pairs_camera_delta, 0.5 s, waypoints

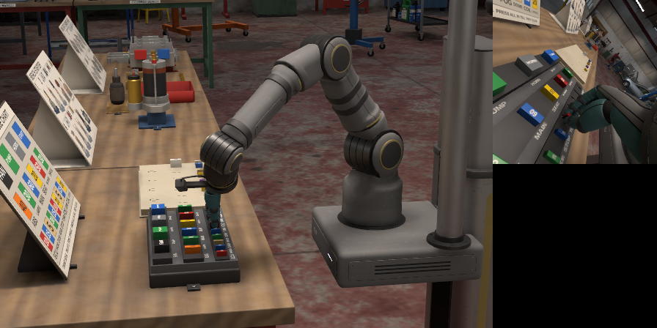R -64 117 1658, 1 93 36, -8 -36 93, 0, tips 13 33 104, 21 45 105, 6 46 105. Base. Camera 628, -1 -96 -29

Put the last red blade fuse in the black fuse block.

position x=+0 y=+3 z=+0 rotation rx=-0.5 ry=-0.6 rz=+0.1 grip=+1 thumb thumb_x=+3 thumb_y=+16 thumb_z=-6 index index_x=-3 index_y=-9 index_z=-4 middle middle_x=-1 middle_y=-8 middle_z=-4 | base forward=+0 left=+0 turn_left=+0.0
